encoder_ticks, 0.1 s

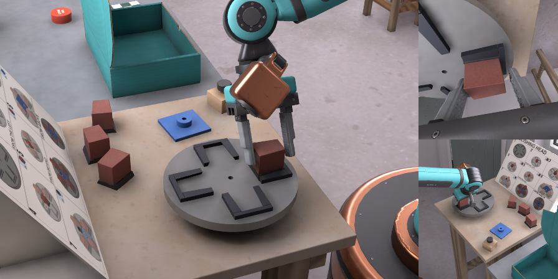R joints 23 -6 117 31 74 -107, 567 -92 81, 15 48 -86, -96 28 -1, 61. Camera 1160 538 725, -48 -65 -58, -81 59 1
2308,1982,3384,2405,2893,828,61

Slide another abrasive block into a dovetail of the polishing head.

2314,1972,3351,2401,2925,861,61
